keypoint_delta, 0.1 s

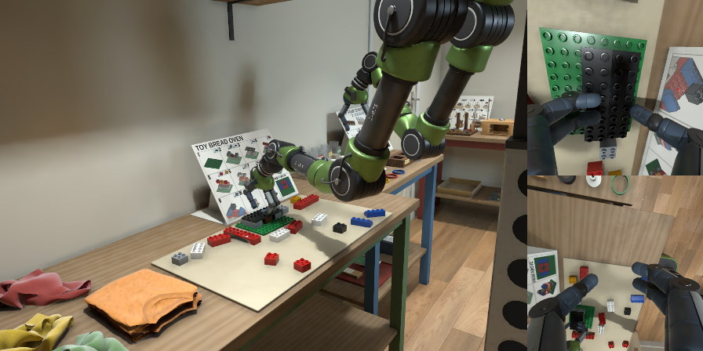R 334 234 1518, 2 100 -1, 90 -2 -43, 44, tips 0 -31 145, 12 30 147, -12 30 147. L -33 468 1288, -11 99 10, -73 -15 66, 33, tips 0 26 129, 12 -24 129, -12 -24 129. Base. Camera 1317, -1 26 97, 100 4 0

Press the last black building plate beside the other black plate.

R500500500496500501504500498i500500500m500500500 L501522499497501503504502498t500499500i500499502m500499502 B500500500
